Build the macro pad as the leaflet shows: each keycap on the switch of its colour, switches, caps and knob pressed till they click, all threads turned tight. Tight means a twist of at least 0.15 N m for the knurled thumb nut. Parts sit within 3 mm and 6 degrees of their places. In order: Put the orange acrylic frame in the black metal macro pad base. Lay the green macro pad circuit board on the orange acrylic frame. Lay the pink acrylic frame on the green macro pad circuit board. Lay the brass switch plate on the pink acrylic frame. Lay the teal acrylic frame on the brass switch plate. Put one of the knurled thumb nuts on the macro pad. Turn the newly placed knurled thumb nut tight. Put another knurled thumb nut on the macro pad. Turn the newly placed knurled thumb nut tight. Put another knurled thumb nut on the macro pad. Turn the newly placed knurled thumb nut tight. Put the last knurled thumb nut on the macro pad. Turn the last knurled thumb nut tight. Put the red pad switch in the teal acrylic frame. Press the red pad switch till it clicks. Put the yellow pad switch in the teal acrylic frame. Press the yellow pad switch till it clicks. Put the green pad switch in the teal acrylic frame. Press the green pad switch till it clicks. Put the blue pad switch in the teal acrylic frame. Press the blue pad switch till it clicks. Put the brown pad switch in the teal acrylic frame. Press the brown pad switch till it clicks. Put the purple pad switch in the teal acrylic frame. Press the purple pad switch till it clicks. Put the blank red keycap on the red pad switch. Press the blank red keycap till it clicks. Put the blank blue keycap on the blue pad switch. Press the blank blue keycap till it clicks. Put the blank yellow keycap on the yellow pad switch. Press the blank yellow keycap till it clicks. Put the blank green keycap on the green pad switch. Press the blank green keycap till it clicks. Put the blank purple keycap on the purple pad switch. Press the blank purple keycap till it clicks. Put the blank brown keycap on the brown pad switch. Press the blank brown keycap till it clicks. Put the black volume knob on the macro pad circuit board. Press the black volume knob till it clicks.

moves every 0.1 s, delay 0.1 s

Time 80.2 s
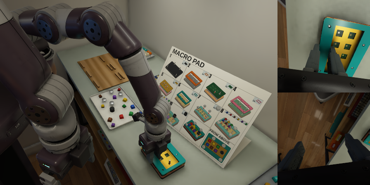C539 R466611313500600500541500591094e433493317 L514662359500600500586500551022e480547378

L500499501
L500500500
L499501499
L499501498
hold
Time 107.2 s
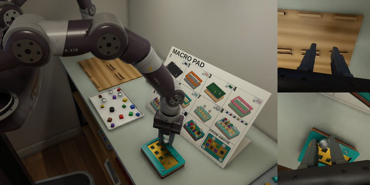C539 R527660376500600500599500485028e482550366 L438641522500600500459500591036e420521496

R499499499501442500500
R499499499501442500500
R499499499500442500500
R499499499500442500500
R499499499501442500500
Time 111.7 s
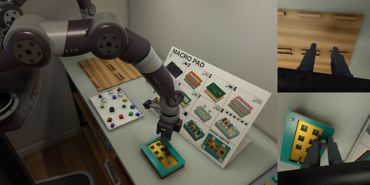C539 R527660376500600500563500578021e482550366 L438642522500600500459500591036e420522495

R499499499499558500500
R499499499500558500500
R499499499500558500500
R499499499500558500500
R499499499499558500500
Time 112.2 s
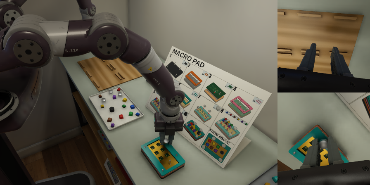C539 R527660376500600500598500480021e482550366 L438641522500600500459500591036e420522495

R499499499499558500500
R499500499499554500500
R499499499500533499500
R499499499500512499500
hold
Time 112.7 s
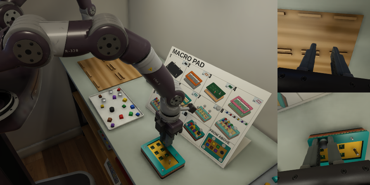C539 R527660376500600500550500413021e482550366 L438641522500600500459500591036e420522495

hold
R498499499500476500510
R498499499500451500507
R499499499500443500500
R500499499501442500500
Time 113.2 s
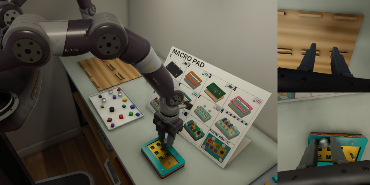C539 R527660376500600500583499444028e482550366 L438641522500600500459500591036e420522495

R500499499501442501500
R500499499501442500500
R499500499501442500500
R499500499500442500500
R499499499500442500500
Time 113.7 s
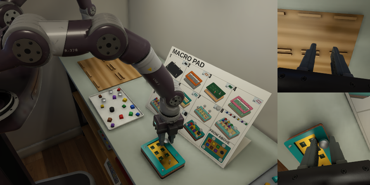C539 R527660376500600500588500548028e482550366 L438641522500600500459500591036e420522495

R499499499501441500500
R499499499501441500500
R499499499500442500500
R499499499500443500500
R499499499501442500500
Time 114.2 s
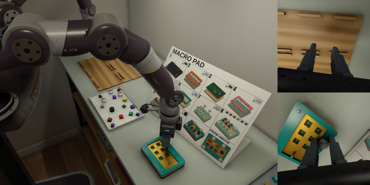C539 R527660376500600500497500600028e482550366 L438641522500600500459500591036e420522495

R499499499501442500500
R499499499500442500500
R499499499500442500500
R499499499500443500500
R500499499500442500500
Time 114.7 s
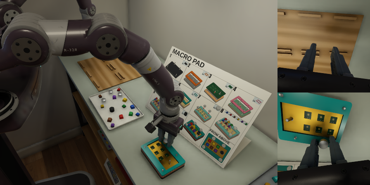C539 R527660376500600500410500543028e482550366 L438641522500600500459500591036e420522495

R500499499501442500500
R499500499501442500500
R499500499500442500500
R499499499500442500500
R499499499501442500500
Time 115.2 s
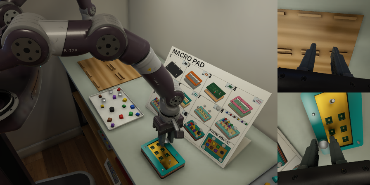C539 R527660376500600500420500440028e482550366 L438641522500600500459500591036e420522495

R499499499501442500500
R499499499501446500500
R499499499500466500500
hold
hold
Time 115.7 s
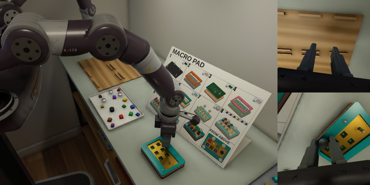C539 R527660376500600500493500400028e482550366 L438641522500600500459500591036e420522495

hold
R500499499501524500489e503499500 Le501502500
R500499499500549500500
R500499499500558500500
R500499499500558499500
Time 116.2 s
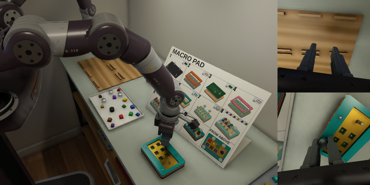C539 R527660376500600500449500414021e482550366 L438642522500600500459500591036e420522495

R500499498499558500500
R500499498499558500500
R500499498499558500500
R499499498500558500500
R499499498500558500500
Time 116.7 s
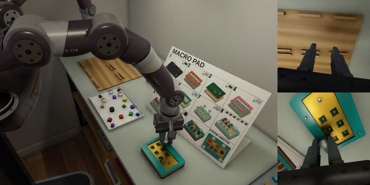C539 R527660377500600500400500506021e482550366 L438642522500600500459500591036e420522495

R499499498499558500500
R499499498499558500500
R499499499500557500500
R499499499500558500500
R499499499500558500500
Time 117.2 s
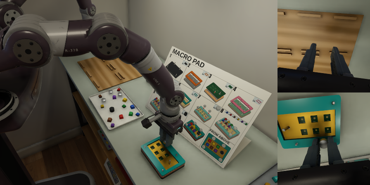C539 R527660376500600500460500592021e482550366 L438642522500600500459500591036e420522495

R499499499500558500500
R499499499500558500500
R499499499499558500500
R499499499499558500500
R499499499500558500500
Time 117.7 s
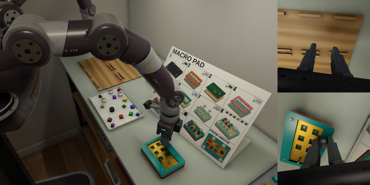C539 R527660376500600500563500578021e482550366 L438641522500600500459500591036e420522495

R499499499500558500500
R499499499500557500500
R499499499500558500500
R499499499500558500500
R499499499499558500500
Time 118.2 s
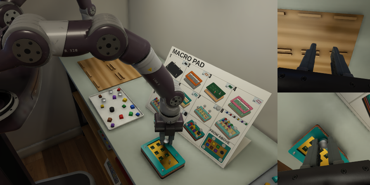C539 R527660376500600500598500479021e482550366 L438641522500600500459500591036e420522495

R500499499499558500500
R500499499500554500500
R500499499500534500500
hold
hold
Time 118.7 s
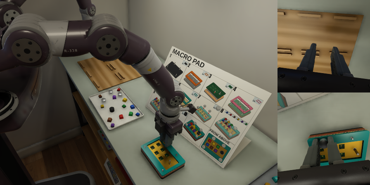C539 R527660376500600500550500413021e482551366 L438641522500600500459500591036e420522495

R500499499500500499500
hold
hold
R500499499500476500510
R500499499500452500507
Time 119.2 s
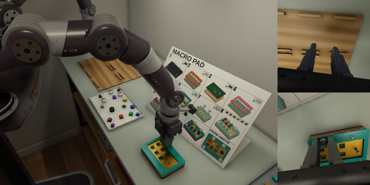C539 R527660376500600500553500415021e482550366 L438641522500600500459500591036e420522495

R500499499501443500500
R500499499501442500500
R500499499501442500500
R499500499501442500500
R498500499501443500500
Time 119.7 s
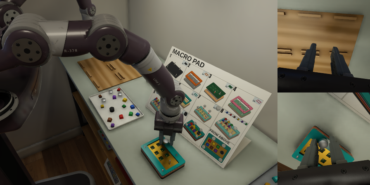C539 R527660376500600500600500506028e482551366 L438642522500600500459500591036e420522495

R498499499501443500500
R499499499501443500500
R499499499500443500500
R499499499500442500500
R499499499501442500500
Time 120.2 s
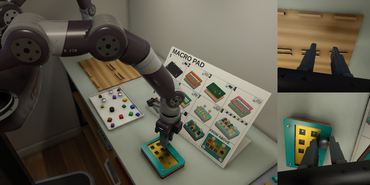C539 R527660376500600500542500591028e482551366 L438641522500600500459500591036e420522495

R499500499501443500500e503499500 Le500501500
R499500499500443500500
R499499499500443500500
R499499499501443500500
R499499499501443500500
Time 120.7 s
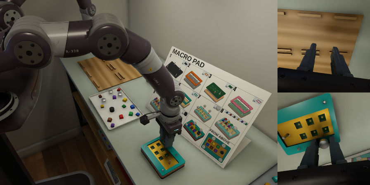C539 R527660376500600500440500580028e483550366 L438641522500600500459500591036e420522495

R499499499500442500500
R499499499500442500500
R499499499501443500500
R500499499501443500500
R500499499501443500500
